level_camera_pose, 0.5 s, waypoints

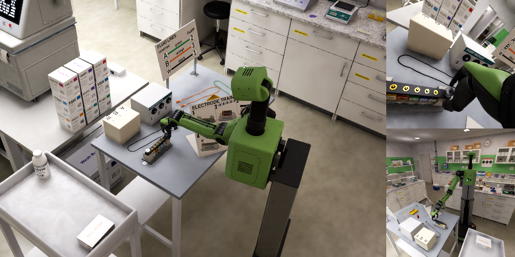R -98 1619 1690, 0 100 0, -51 0 86, 26, tips 15 18 124, 15 76 125, 6 43 74, -10 40 66. Base. Camera 2586, 2 68 73, 100 -3 0
R476905673500600500449500586026t500500500i500500500m500500500r500500500 B500500500

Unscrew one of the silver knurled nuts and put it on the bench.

R475905673500600500450500586020t501505500i501495500m500501500r500500499
